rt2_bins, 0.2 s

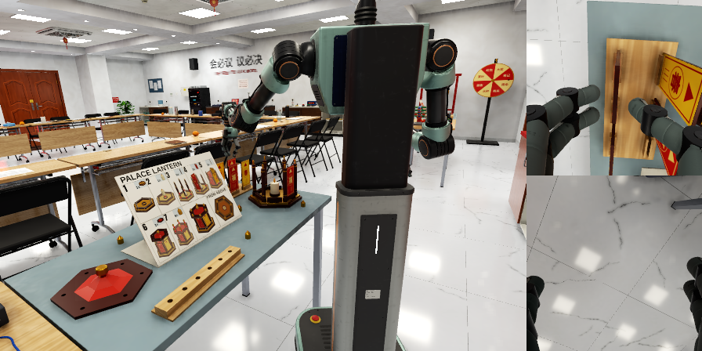R 453 -320 829, 0 0 -100, 0 100 0, 126, tips 0 -75 146, 12 74 147, -12 74 147. L 574 501 935, 2 3 -100, -54 -84 -4, 26, tips 0 22 145, 12 -21 147, -12 -21 147. Base. Camera -948 324 1249, 96 1 -28, 0 -100 -3

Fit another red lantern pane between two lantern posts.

0 128 128 128 128 128 128 0 128 128 128 128 128 128 128 128 128 129 128 128 128 128 128 203 128 128 128 128 128 128 128 128 128 128 128 128
